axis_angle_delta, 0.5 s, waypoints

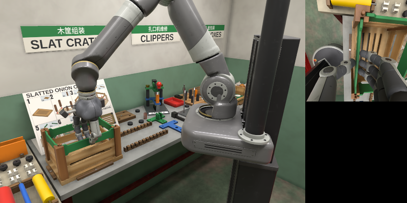R 513 177 149, 8 -6 -100, 86 -50 10, 8, tips 0 -13 175, 30 18 178, 0 18 177, -30 17 178. Base. Camera 54 801 570, 29 -89 -34, -95 -31 0

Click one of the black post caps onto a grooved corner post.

position: 0.0 0.0 0.7; gripper: 1.8; thumb: 0.0 -0.8 0.1; index: 0.0 0.1 0.0; middle: 0.0 0.1 0.1; ring: 0.0 0.4 0.0
base: 0.0 0.0 0.0
